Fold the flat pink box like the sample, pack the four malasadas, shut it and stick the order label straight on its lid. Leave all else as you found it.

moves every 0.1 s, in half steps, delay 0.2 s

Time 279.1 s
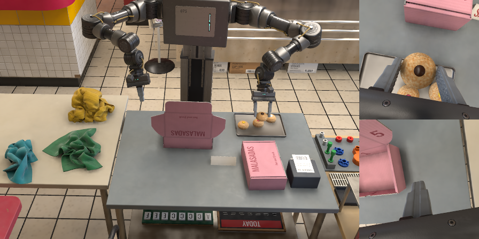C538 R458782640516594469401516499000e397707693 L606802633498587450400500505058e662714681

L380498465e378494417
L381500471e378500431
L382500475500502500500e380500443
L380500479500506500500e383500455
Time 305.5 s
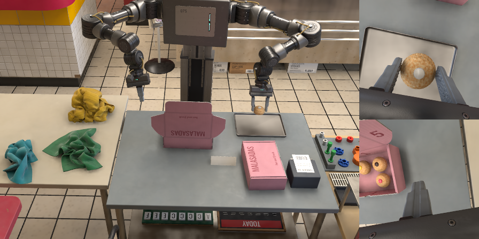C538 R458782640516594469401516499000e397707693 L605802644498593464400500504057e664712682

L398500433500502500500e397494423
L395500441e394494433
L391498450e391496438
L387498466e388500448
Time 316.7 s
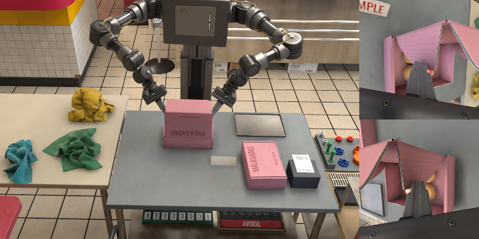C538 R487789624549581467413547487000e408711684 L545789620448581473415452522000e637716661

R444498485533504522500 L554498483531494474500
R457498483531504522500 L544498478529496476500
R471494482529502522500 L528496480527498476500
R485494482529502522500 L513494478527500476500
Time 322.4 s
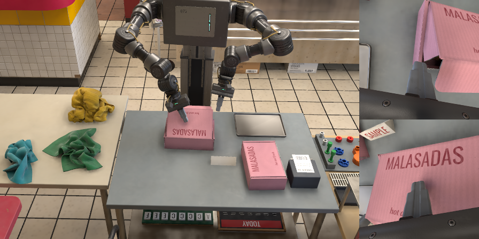C538 R513800622541589481409541498000e438714669 L553797641477590462403483518000e624709655

L464474531480516529500
L437482528480516529500
L409492526480516529500
L394500522480516529500e495632527
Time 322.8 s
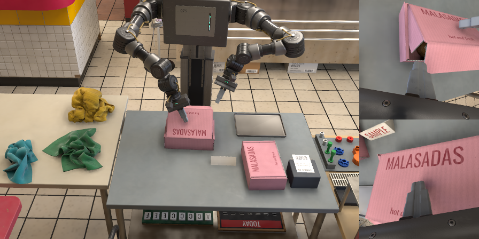C538 R513800622541589481409541498000e438714669 L550790648456577454411468532000e640717662

L395504518481514527500e488640534
L413506511483512522500e486632544
L432512505488508516500e478602535
L450520501
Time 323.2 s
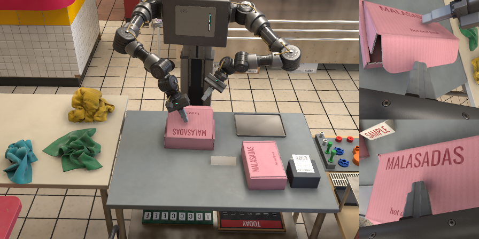C538 R513800622541589481409542498000e438714669 L532789653439561450421458545000e640739667

L467516498
hold
hold
R500502500
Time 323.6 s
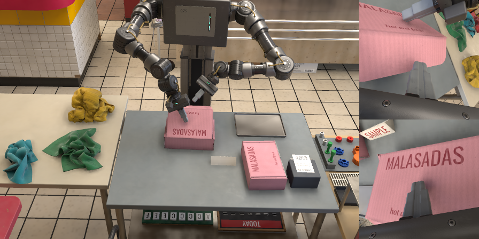C538 R513800622541589481409541498000e438714669 L522792653433555449426455550000e635754671

hold
hold
L504510497
L507522493502502502500
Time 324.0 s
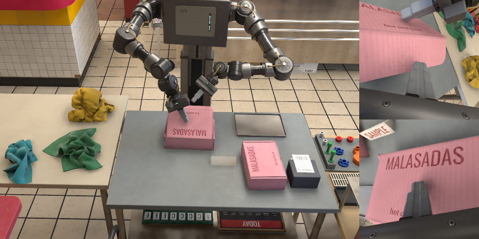C538 R513800622541589481409541498000e438714669 L521792653433554449426455550000e635754671

R500504500 L508536485
R500504502 L503544477
R500506502500502500500 L498548472
R500506502 L498546466
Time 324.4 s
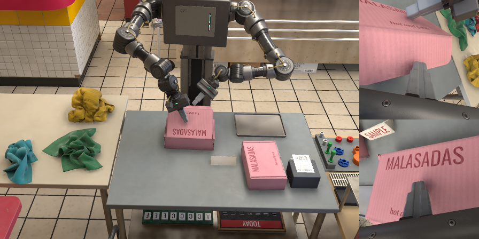C538 R513800622541589481409541498000e438714669 L522797651432554451427454550000e636756673

R500506502 L497536460
L499528460
L498516470
hold
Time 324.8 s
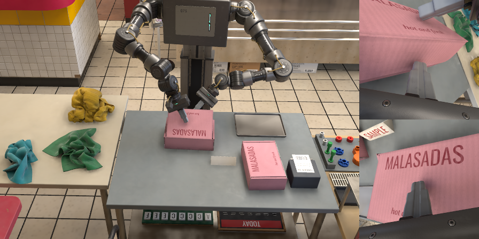C538 R513801623541589481409541499000e438715669 L522805645432554451427454550000e635760675

hold
hold
hold
R501510506 L500508500
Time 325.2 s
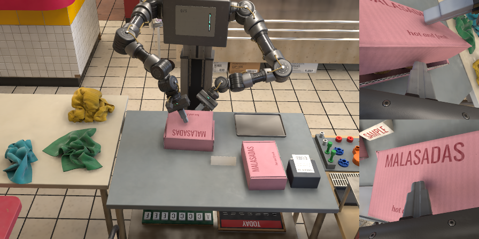C538 R513801623541589481409541499000e438715669 L522807642432554451427454550000e635760675

R501520510500502500500 L500518502
R500528512 L501522506500502500500
R500532512 L506514511
R502536512 L526494527
R501540510 L548476540498498500536e552486523
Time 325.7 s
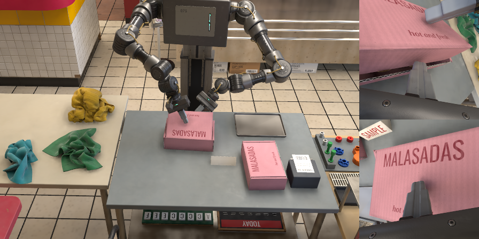C538 R513804624541589480409542499000e438717670 L522810643432555451427454551000e635762676

R501536506 L559468535499494504500e561484532
R501532504 L561470518501490510500
R500526502 L560476494502482518500
R500522500 L559480476503474522500
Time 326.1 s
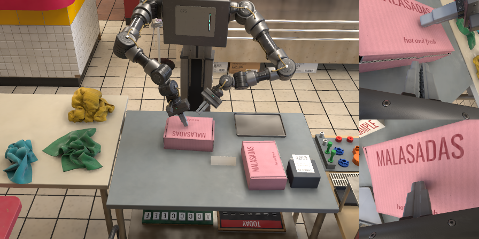C538 R514810625541589480409542500000e438721670 L529807649432554450427454550011e643760680

R500514500 L562482466503470526500
R498506500 L562480462503468526500
R494482499 L563482459503468526500
R488456498502500502530 L563482459503468526500
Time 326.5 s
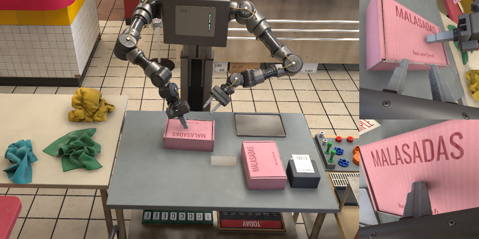C538 R514813625541589480409542500000e439724670 L541802646433545441427443538036e652760690

R477444491501502510500 L564482461503470526500
R466450488500504518500 L564484463503470526500e520496526
R455464482499506526500 L566486463503468526500e515498522
R448470473500506532500 L567490461503468526500e513500521
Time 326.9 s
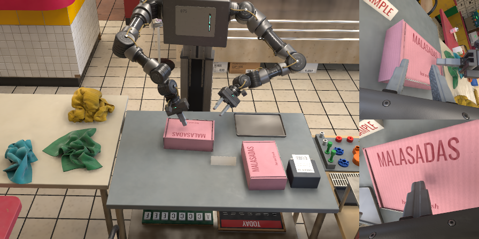C538 R511807625539590481408540500000e437719670 L554799638440536429432430521036e658760697

R442474469501508536500 L575492456503470526500
R440472470501508536500 L582494451503472524500
R442474473500506534500 L594498445503474522500
R449476477500506532500 L601500442503474520500
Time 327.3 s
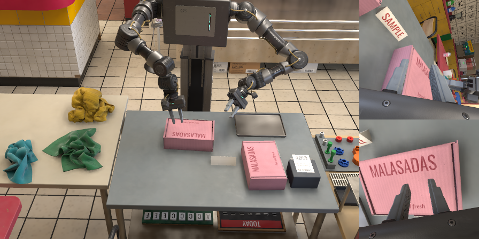C538 R501801620519596480402520504030e443709668 L567797631450529418443418506036e661759701

R468484486 L607506440503474520500
R487494494499502510500 L605510440503476520500
L605510440503476520500e515480504
L603510442503476520500e510482501
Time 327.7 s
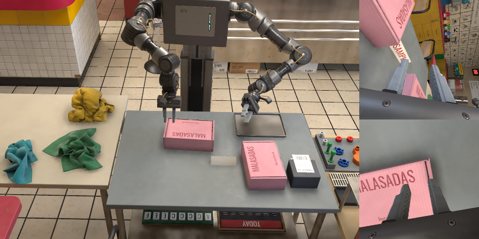C538 R492796616499598479400501508030e451703667 L587797619462524411456411495036e666755705

L605510442503476520500
L605510442503476520500
L605510440503474520500
L605512442505474520500
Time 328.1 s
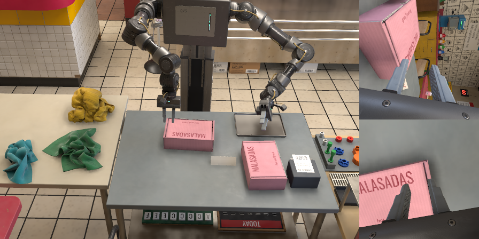C538 R491796615498598479400499508030e452703667 L607799608473521406470405488036e669752706

L605512442505474522500
L603512442503476520500
L596510447502478518500
L585508455502480516500e492500483
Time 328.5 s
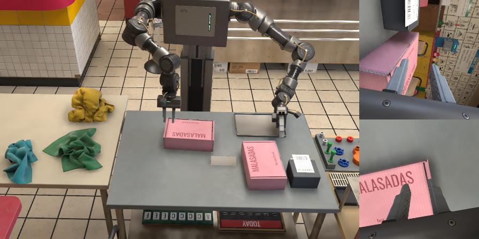C538 R492796615498598479400499508030e452703667 L628801596487520403486403481036e668751705

L551504473503486510500
L521502489
hold
L500500502500500500500
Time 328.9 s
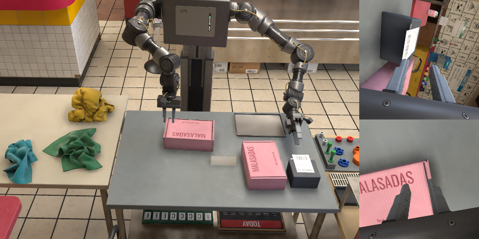C538 R492796615497598479400499508030e452703667 L645803587497521402499402479036e667752702

hold
hold
hold
L498498500
R498498502
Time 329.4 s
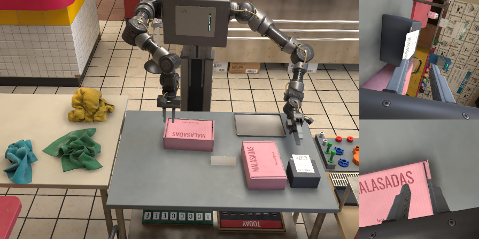C538 R492796615498598479400499508030e452703667 L645803587498521402500402479036e667752702

L498498500
hold
hold
hold
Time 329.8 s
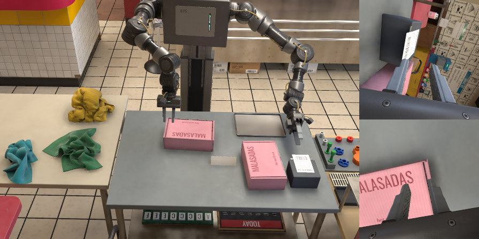C538 R491796616498598479400499508030e451703667 L645803587497521402500402479036e667752702

L500528484
L502554466
L499558448
L500540441498500498500
L499518448
